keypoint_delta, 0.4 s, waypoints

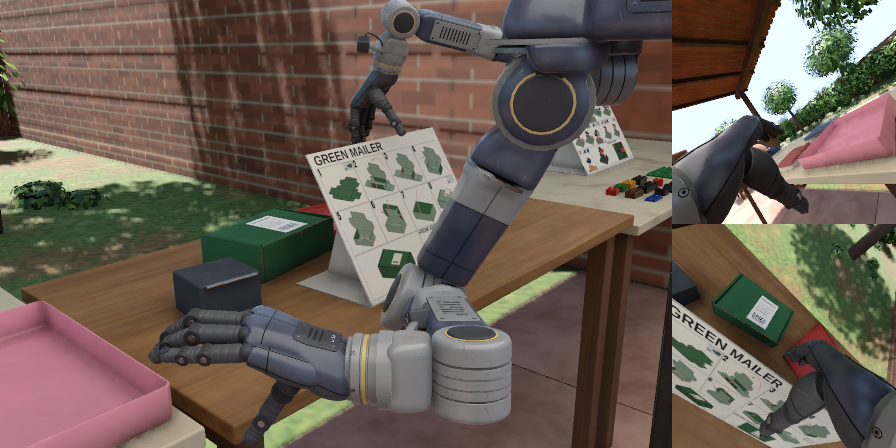R 80 205 1331, 24 95 -20, -74 31 59, 96, tips 15 -12 123, 21 105 125, 4 106 126, -13 107 122, -28 105 102. L -122 313 537, -78 62 12, 61 79 -10, 96, tips 15 12 123, 21 -104 125, 4 -106 125, -13 -107 121, -28 -104 103. Base. Camera 1255, -1 28 96, 100 3 0

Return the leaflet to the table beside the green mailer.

R513444500499500500499500500t500501500i500502500m500500500r500500500l500500500 L500500500498495501503503500t500499500i500498500m500500500r500501500l500499499 B500499500
